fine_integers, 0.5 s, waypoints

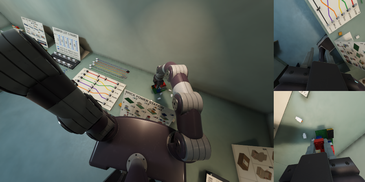R 554 -65 131, 0 -1 -100, 84 55 0, 30. L 193 424 400, 0 0 -100, 50 -87 0, 38. Base. Head 12 60. Camera 8 15 927, 49 10 -87, 21 -98 0
55366,-6507,13118,14874,27598,-88,3043,19332,42450,40018,30325,8036,7,3835,0,0,0,2084,10468

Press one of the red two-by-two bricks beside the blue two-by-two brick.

54982,-6850,8536,14968,27491,-44,0,19348,42462,40019,30332,8038,10,3835,0,-6,6,2087,10465
